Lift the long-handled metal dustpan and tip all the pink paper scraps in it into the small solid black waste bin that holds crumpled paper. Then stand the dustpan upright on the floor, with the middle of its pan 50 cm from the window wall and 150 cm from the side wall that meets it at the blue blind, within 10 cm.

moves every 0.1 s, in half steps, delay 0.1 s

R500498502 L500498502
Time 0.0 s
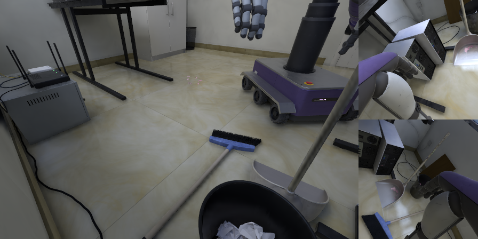C534 R571518446500600500504500400168t526482716i537682718m507683719r478684713l451681680e536449598 L704544441500600500496500600168t526518716i537318718m507317719r478316713l451319680e786525546

hold
Ri501500500m501500500r500482502l500496502
Ri503500500m502500500r501428488l503461511
Ri504500500m503500500r503397448l510407492
Rm503500500r504413407l513394443
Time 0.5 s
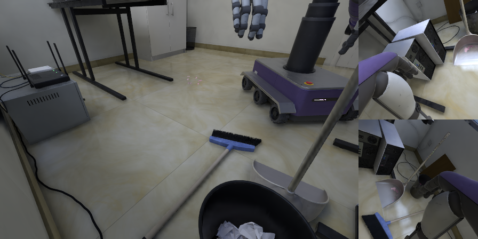C534 R571518446500600500504501400168t526482716i540682718m509683719r479609698l455634691e536449598 L704544441500600500496500600168t526518716i537318718m507317719r478316713l451319680e786525546

Rr504461420l509433421
Rl502482438
Rl500501477
Rt500501500i501498501m500499500r500500496l501502491
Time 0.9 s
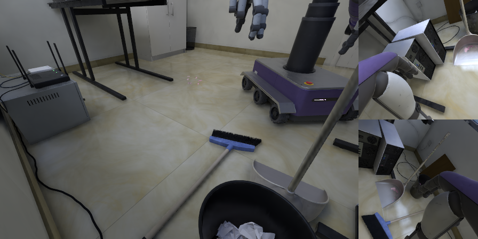C534 R571518446500600500504500400168t526481716i541682718m511683719r483570618l462567610e536449598 L704544441500600500496500600168t526518716i537318718m507317719r478316713l451319680e786525546

R485496492499502496500t500509502i501488501m500491500l501501495 L506498501e506502487
R464490479496504487500t500514502i500485501m500488500 L512498502e519504476
R445490460493508479500t500514501m500488500 L520500501e532506472
R429490446490512472500i500490499m500488500 L526500501e536506471
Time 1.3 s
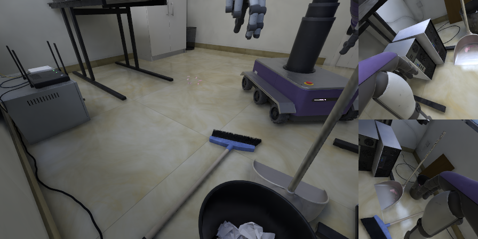C534 R565516441508600498502498400150t526493718i541667720m511671719r483570615l463568605e535449597 L706544441500600500496500600168t526518716i537318718m507317719r478316713l451319680e790526544

R424496435486514470500i500489500m500488500 L528498502e536506471
R429502430486516470500i500488500m500488500 L528498502e536504471
R437512425486518472500t500503498i500487500m500488500 L526498503e527504475
R444518422486518472500t500510500i500488500m500488500 L522500503
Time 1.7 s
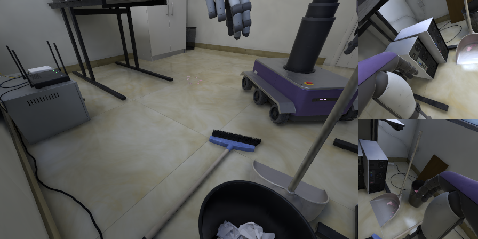C534 R552517425531595489491491401130t527498718i541653719m511656719r483570615l463568605e532453589 L712544441499600500496500600168t526518716i537318718m507317719r478316713l451319680e798527540

R450524423484518472500t500512500i500488500m500488500 L514500502
R458528420484518472500t500511500i500488500m500488500
R467536417485520474500t500511500i500488500m500488500
R475542416485520474500t500511500i500488500m500488500
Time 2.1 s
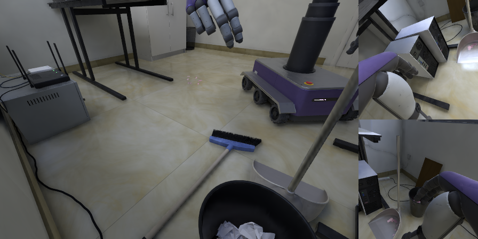C534 R545522406551583478479487403100t527513718i541637719m511641719r483570615l463568605e531464576 L714544441499600500496500600168t526518716i537318718m507317719r478316713l451319680e800527540

R485546419485520474500t500511500i500488500m500488500e519570432
R490548422485520476500t500511500i500489500m500488500e523564436
R496550423485522476500t500511500i500495500m500489500e533570438
R502552424485522476500t500511500i500497500m500495500
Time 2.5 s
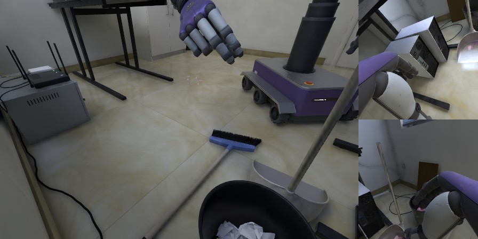C534 R544531388565568466467485407072t527527718i541624719m511625719r483570615l463568605e536478562 L714544441500600500496500600168t526518716i537318718m507317719r478316713l451319680e800527540

R512560425487520476500t500511500m500497500
R521562422487520474500t500511500
R529562421488522472500t500505499i500496499m500496499r500501499l501501498
R538566424490522472500t500501500i500499500m501500500r500500501l500500499
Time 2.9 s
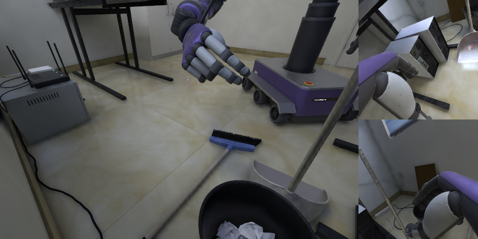C534 R547541372573551455456485411058t527538718i541623719m511623719r483570615l463568605e547493550 L714544441500600500496500600168t526518716i537318718m507317719r478316713l451319680e800527540

R546566427489520474500t500504499i500498499m500498499r500501500
R554564430490520472500t500513498i499495499m500495498r500501496l500501497
R559566435490520472500t499500500i500501500m500501500r500500501l501500500
R566566442492520473500t499498501r500499501l501500501
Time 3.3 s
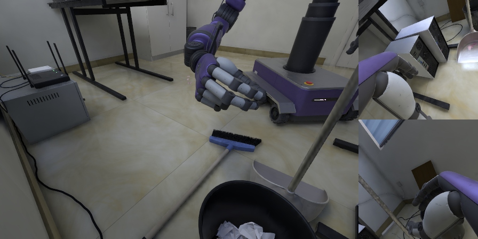C534 R557554355577526442443490419045t527547716i541618718m511618718r483571613l462569602e574513528 L714544441500600500496500600168t526518716i537318718m507317719r478316713l451319680e800527540

R572562447492518471500
R575558454492516471500
R570554461493514475500e592522432
R556544471494512481500e564512446
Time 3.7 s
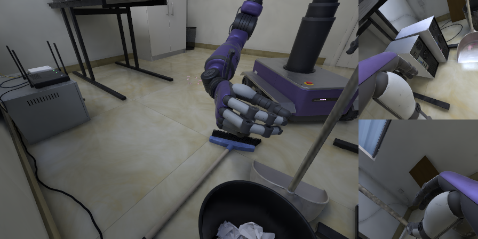C534 R571566344574505433434497425054t526541718i541622719m511622719r483570615l463568604e596521513 L714544441500600500496500600168t526518716i537318718m507317719r478316713l451319680e799527540

R537530481498508488500e533502462
R517514492e509498479
Re497496490
R500496502504500503500
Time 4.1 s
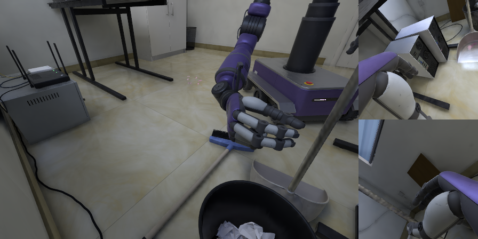C534 R576570341572498431431500428054t526541718i541622719m511622719r483570615l463568604e601522509 L714544441500600500496500600168t526518716i537318718m507317719r478316713l451319680e799527540

R500498500
R502502502 L500504502
R501514504e517512476 L500514502e499512496
R499532506e533532468 L501530504e496530497
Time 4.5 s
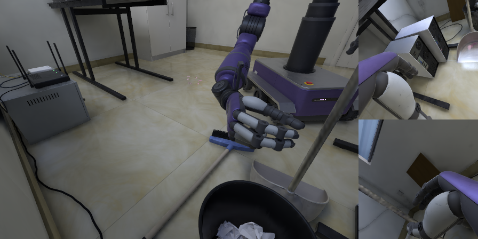C534 R576571341572500431431500428054t526541718i541622719m511622719r483570615l463568604e602523509 L714545441500600500496500600168t526518716i537318718m507317719r478316713l451319680e799528540

R501552504e537546465 L501548504502500500500e496542499
R502556502e532546458 L500556502e498546500
R502550500500500500500e525544461 L500552500e498544498
R500542500e518542470 L500544502e498542498
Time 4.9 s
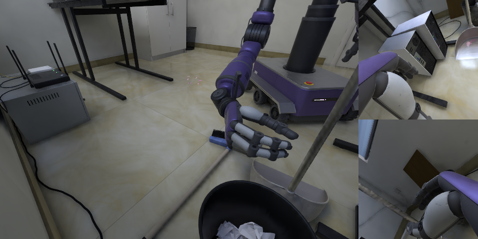C534 R576582342572501431431500428054t526541718i541622719m511622719r483570615l463568604e608531506 L714556442500600502496498600168t526518716i537318718m507317719r478316713l451319680e799535541

R500536500e515542476 L500538502e497540496
R500532498e513542478 L500536500e495542495
R500532498e515544478 L500536500e493542495
R501520496498502500500e517544480 L500526498498500500500e489542492
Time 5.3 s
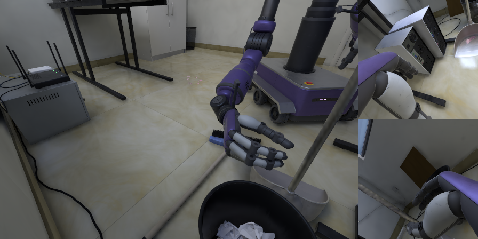C534 R576592342572501431431501428054t526541718i541622719m511622719r483570615l463568604e613543502 L714565442500600501496499600168t526518716i537318718m507317719r478316713l451319680e799546542

R501504496496502499500e513528480 L500510498e489528490
Re507508481 L500498498
R500490498498500500500
hold
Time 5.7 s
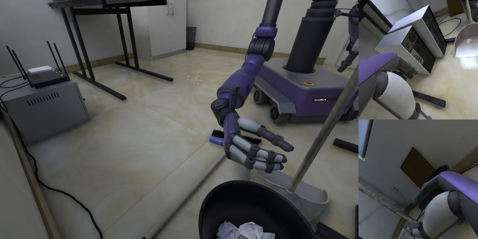C534 R576592341572500430430500428054t526541718i541622719m511622719r483570615l463568604e616547501 L714566441500600500496500600168t526518716i537318718m507317719r478316713l451319680e798550542

hold
R507510495t500503500i500499500m500498500
R514522486t500506500i500497500m500496500
R523534477
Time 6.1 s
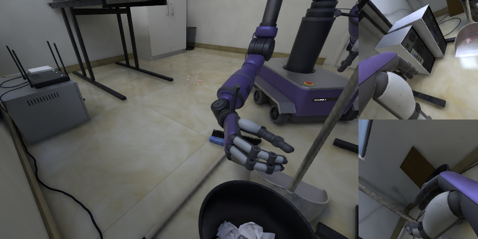C534 R578595340572500431431500428050t526544718i541621719m511620719r483570615l463568604e616546498 L714567441500600500496500600168t526518716i537318718m507317719r478316713l451319680e798550542

R526538475t500505500i500497500m500496500
R528532471t500504500i500497500m500496500
R528524473t500504500i500497500m500496500
R523514477t500504500i500497500m500496500
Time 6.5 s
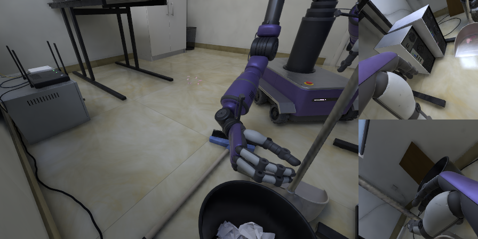C534 R583602334572498431431499428040t526550718i541617719m511615719r483570615l463568604e615544489 L714567441500600500496500600168t526518716i537318718m507317719r478316713l451319680e798550542

R516504484t500504500i500497500m500496500
R509500493t500504500i500497500m500496500
Rt500504500i500497500m500496500
Rt500504500i500497500m500496500
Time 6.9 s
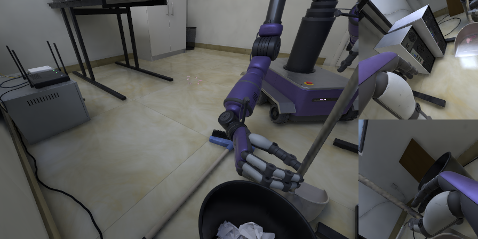C534 R586603331572500431431500428031t526555718i541613719m511610719r483570615l463568604e616544487 L714567441500600500496500600168t526518716i537318718m507317719r478316713l451319680e798550542

Rt500504500i500497500m500496500
Rt500504500i500497500m500496500
Rt500504500i500497500m500496500
Rt500504500i500496500m500496500
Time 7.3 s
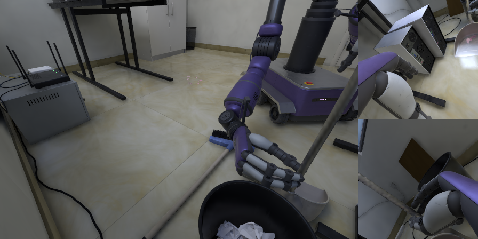C534 R586603331572500431431500428021t527560718i541609719m511605719r483570615l463568604e616544488 L714567441500600500496500600168t526518716i537318718m507317719r478316713l451319680e798550542

Rt500504500m500496500
Rt500504500i500496500m500501500
Rt500499500i500496501m500501500
hold
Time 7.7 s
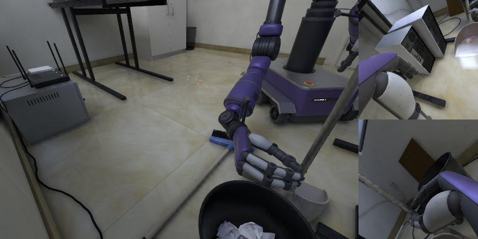C534 R585603332572500431431500428017t527562718i541605719m511605719r483570615l463568604e616544488 L714567441500600500496500600168t526518716i537318718m507317719r478316713l451319680e798550542

Rt500502499i500501500m500499500
Rt501516496i499495498m500493498r500501498l500500498
Rt502528491i498489495m499488495r500500495l501501495
R500496502t503536487i497484494m499483493r500500495
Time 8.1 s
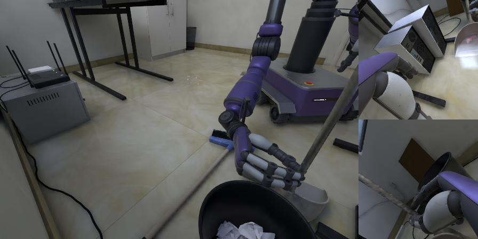C534 R586603332572500431431500428013t527565717i541604719m511604719r483571613l463569602e616544488 L714567441500600500496500600168t526518716i537318718m507317719r478316713l451319680e798550542

R500494502t503534487i497484494m499483492r500500495l502501496
Rr500501495l501501496
Rr500501495l501501496
Rr500501495l500501496
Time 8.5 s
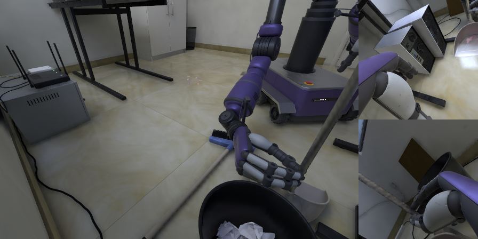C534 R586603332572500430430500428012t526565717i541604719m511604719r483571607l463570596e617544488 L714567441500600500496500600168t526518716i537318718m507317719r478316713l451319680e798550542

Rr499501495l500501496
R498486502502500498500
R494472503507500495500r499501495l500501496
R491450505509500493500
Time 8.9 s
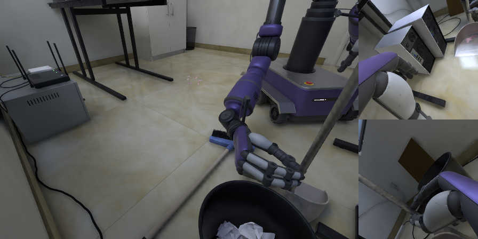C534 R585602332572501430430502428012t526565717i541603719m512604719r483571602l462571592e617544489 L714567441500600500496500600168t526518716i537318718m507317719r478316713l451319680e798550542

R489430507509500493500t505533487i498485495m498482492r500502497l500501497
R487412508505500495500
R482398512501500496500t508533487i498487495m498480491r500503499l500501499
R478392515
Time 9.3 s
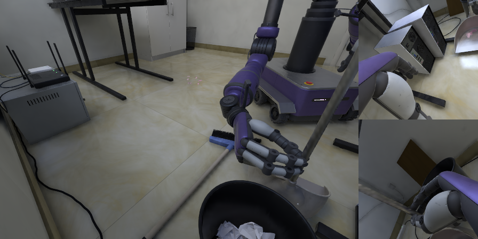C534 R582584333572503430430510429012t523565717i541601718m511606719r483573598l461573589e618548504 L714567441500600501496499600168t526518716i537318718m507317719r478316713l451319680e798550542

R474390517e458502543
R466392516e416494553
R462394515e400486551
R458396515e415482533
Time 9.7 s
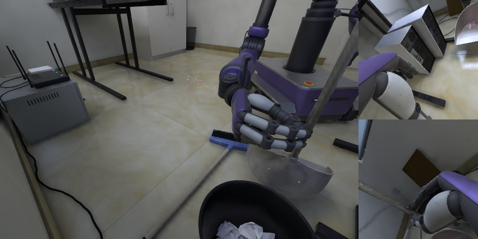C534 R576562336571503430430510429012t523565717i540602718m511606719r483575598l461573589e604547518 L714567441500600501496499600168t526518716i537318718m507317719r478316713l451319680e798550542

R454398514t509534487r499501499
R448400513
R440402510
R436404508
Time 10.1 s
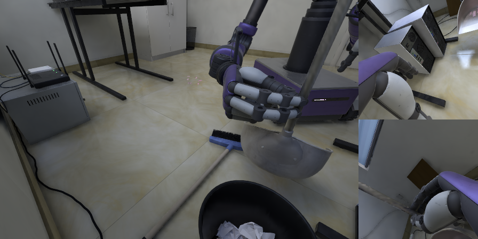C534 R565541339571502430430509429012t523565717i541602718m511605719r482575598l461573589e589543524 L714567441500600500496500600168t526518716i537318718m507317719r478316713l451319680e798550542

R432408507
R427414504t510534487i498487496m499480491
R421418502
R417424499e450472463
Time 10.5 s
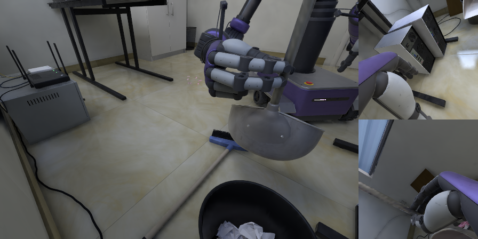C534 R550523339572501431431509428012t524566717i541602719m511605719r482575598l461573589e575537523 L714567441500600500496500600168t526518716i537318718m507317719r478316713l451319680e798550542

R412430496e455472456
R412440492500508500500
R416448493500520500500
R428462494500532500500
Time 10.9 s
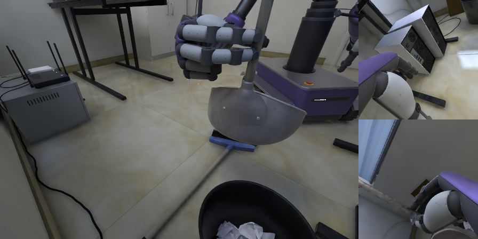C534 R531511338569501427428509432012t524566717i541602719m511605719r482575598l461573589e566531518 L714567441500600500496500600168t526518716i537318718m507317719r478316713l451319680e798550542

R440472496500538498500
R454482496498540498500t510533487i498486495e533520498
R464486497498538500500e564536474
R469490494498536500500e596548444
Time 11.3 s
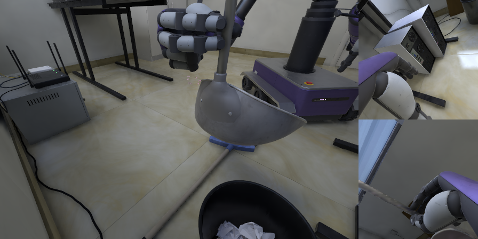C534 R519508336550502414414509450012t524566717i541602719m511605719r482575598l461573589e567532520 L714567441500600500496500600168t526518716i537318718m507317719r478316713l451319680e798550542

R469490492496536499500e624550418
R473494488496536497500e639544399
R474500486498538498500e637530397
R472502484498540498500e629516396
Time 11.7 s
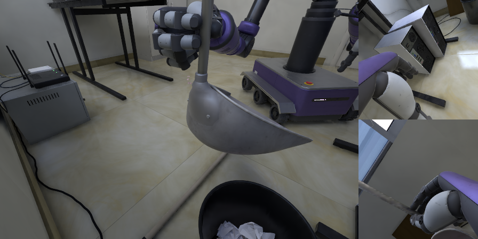C534 R509507333523502403403509477012t525566717i541602719m511605719r482575598l461573589e595543504 L714567441500600500496500600168t526518716i537318718m507317719r478316713l451319680e798550542

R472504484496540499500t511534487m499479490e629504392
R474508482496540499500e639490377
R475514478498542498500e643474364
R477516475498540498500e638456357
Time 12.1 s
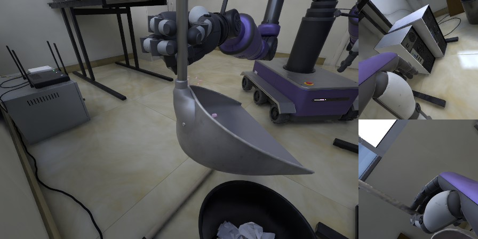C534 R499510329495501400400509505012t525566717i541602719m511605719r482575598l461573589e619542483 L714567441500600500496500600168t526518716i537318718m507317719r478316713l451319680e798550542

R481518475500536498500e626442359
R483518478500534498500e613428364
R485516480498530498500e603416366
R489516478498524498500e585412374
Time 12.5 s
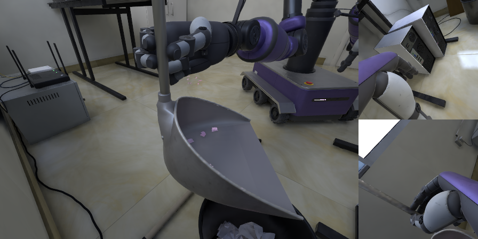C534 R493514326476501403403508524012t525565717i541602719m511605719r482575598l461573589e634535466 L714567441500600500496500600168t526518716i537318718m507317719r478316713l451319680e798550542

R490516483501522496500e572408383
R490514485501520496500e562400383
R490510483500518498500
R490516481503518496500
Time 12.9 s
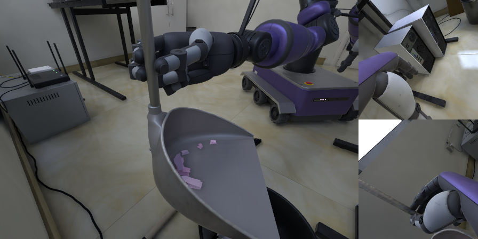C534 R488519322462500408408508538012t525566717i541602719m511605719r482575598l461573589e648517442 L714567441500600500496500600168t526518716i537318718m507317719r478316713l451319680e798550542

R493522479503518496500
R491522479501516496500
R491524479501516496500
R490522481501514494500t512534487
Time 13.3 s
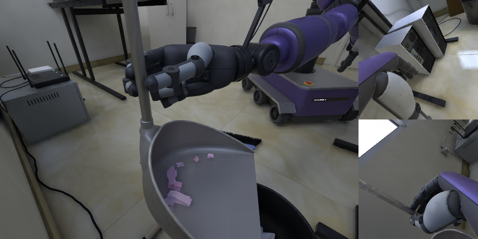C534 R485526318454499411412507546012t525565717i541602719m511605719r482575598l461573589e651501428 L714567441500600500496500600168t526518716i537318718m507317719r478316713l451319680e798550542

R492518481501512494500
R493508491
R496498497
hold
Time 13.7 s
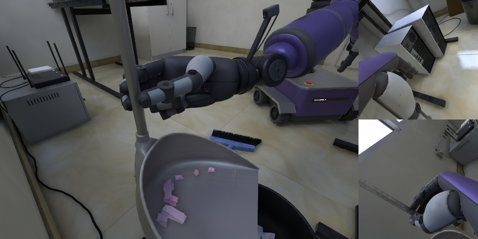C534 R484530315447500415415508552012t526565717i541602719m511604719r482575598l461573589e646486417 L714567441500600500496500600168t526518716i537318718m507317719r478316713l451319680e798550542

hold
hold
hold
hold
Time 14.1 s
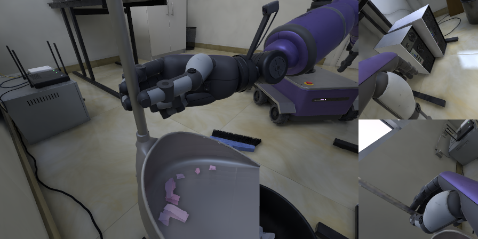C534 R483530315448501415415509552012t526565717i541602719m511604719r482575598l461573589e646486417 L714567441500600500496500600168t526518716i537318718m507317719r478316713l451319680e798550542

R501494504
hold
hold
hold
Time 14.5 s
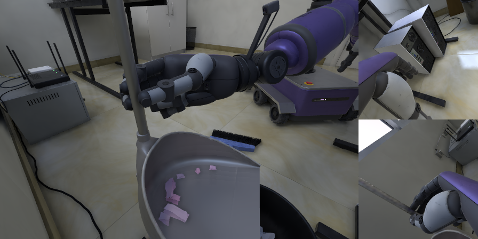C534 R484530315448501415415509552012t526565717i541602719m511604719r482575598l461573589e646486417 L714567441500600500496500600168t526518716i537318718m507317719r478316713l451319680e798550542

R508492501501500504500
R514490498503500508500e487490492
R521490495504500513500e485484490
R523488493506500515500e483484488
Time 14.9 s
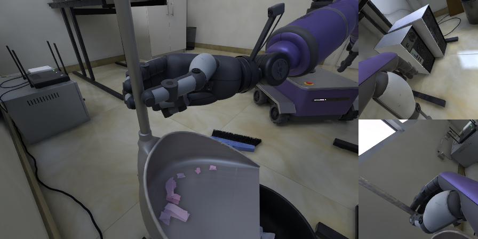C534 R486529315448500415415504552012t527565717i541603719m511604719r482575598l461573589e647486417 L714567441500600500496500600168t526518716i537318718m507317719r478316713l451319680e798550542

R521490495504500513500e483488492
R517490496503500508500e483490492
R515486496503500510500e481494493
R521480493504498513500e483496494
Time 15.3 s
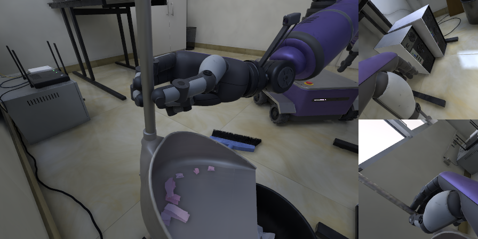C534 R490527313447499415415493553011t529565717i541603719m511602718r482575598l461573589e647482415 L714567441500600500496500600168t526518716i537318718m507317719r478316713l451319680e798550542

R530480490506498515500e485492494
R534478488506498519500t507534487m499483492e481490493
R534480486506500519500e477488491
R530482488506500517500e475490491
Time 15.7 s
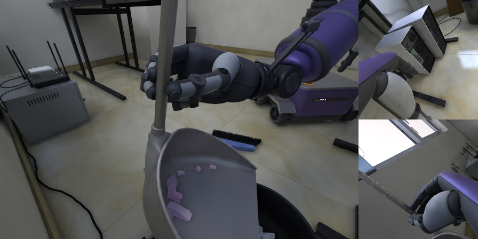C534 R496524311448497415417479552011t530565718i541603719m511601718r482575598l461573589e648480414 L714567441500600500496500600168t526518716i537318718m507317719r478316713l451319680e798550542

R530480488506498515500e475492491
R528478490504498515500t506535486m499484492e474494495
R532476486506498517500e474498495
R538476485507498521500e474500497
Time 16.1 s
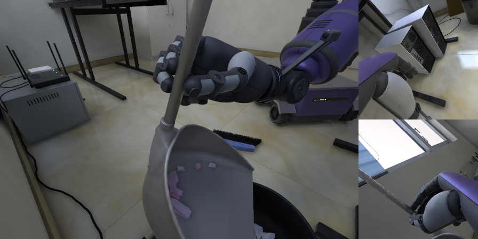C534 R504520307448495415421464550011t530565717i541603719m511601718r482575598l461573589e647474412 L714567441500600500496500600168t526518716i537318718m507317719r478316713l451319680e798550542

R543476483507498521500t504535487e474502497
R541476483507498521500e472504498
R541478483507498521500e470508498
R540482485507498523500e468512500
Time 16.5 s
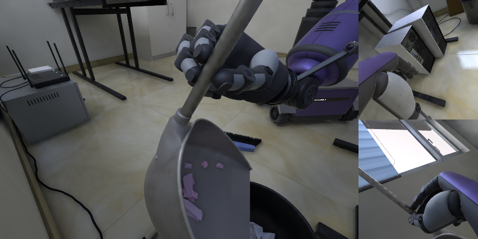C534 R512516304449493415427450548011t530565718i541603719m511601717r482575598l461573589e646472410 L714567441500600500496500600168t526518716i537318718m507317719r478316713l451319680e798550542

R543484483507496521500e468516500
R541484483505496521500e465516503
R532484486504498517500t503535486m498486493e465518505
R521492491504498513500e469520506
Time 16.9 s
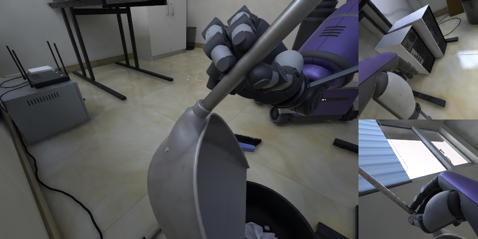C534 R521513300450491414436437544011t530565718i541603719m511600717r482575598l461573589e644470409 L714567441500600500496500600168t526518716i537318718m507317719r478316713l451319680e798550542

R510494497e473524504
Re477524505
Rt502535487m500487495
R500494502
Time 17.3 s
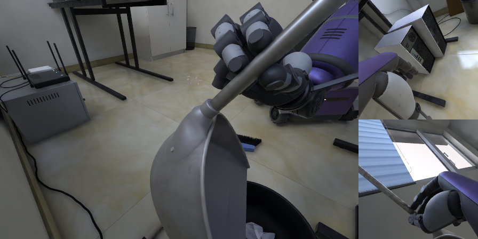C534 R524513299451490414438434543011t530565718i541603719m510600717r482575598l461573589e643470409 L714567441500600500496500600168t526518716i537318718m507317719r478316713l451319680e798550542

R502494502500498502500
hold
R491494507t501535486e471512502
R477486509e460498497
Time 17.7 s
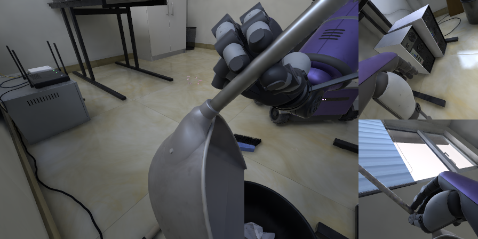C534 R524513299452490413438433542011t530565718i541603719m511600717r482575598l461573589e643471410 L714567441500600500496500600168t526518716i537318718m507317719r478316713l451319680e798550542

R455480516498500498500
R439478522
R421480532498500498500
R410484540497500496500t500535486m499488495e443516504
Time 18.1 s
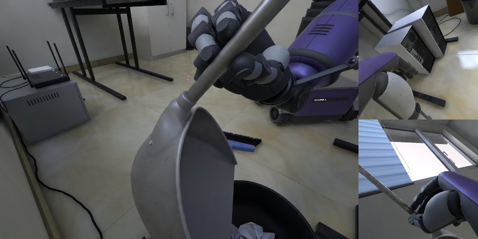C534 R511510303451489413437435543011t530565718i541603719m511600717r482575598l461573589e636469408 L714567441500600500496500600168t526518716i537318718m507317719r478316713l451319680e798550542

R407494546495500493500e437518506
R404506554495502491500e434524511
R409520559495502491500e435532516
R417532562493502491500e435538520
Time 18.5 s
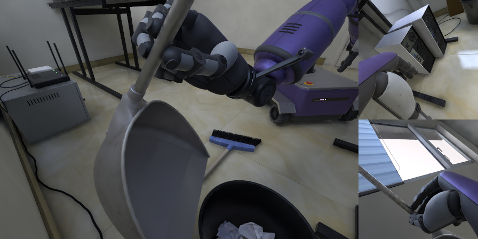C534 R491512313451488413434441545011t529565718i541603719m510600718r482575598l461573589e625471409 L714567441500600500496500600168t526518716i537318718m507317719r478316713l451319680e798550542

R425546563493504489500t499535486m500488494e440542524
R433554564494504487500e444544527
R441556567494502487500e450544528
R448564570496502485500e456544528
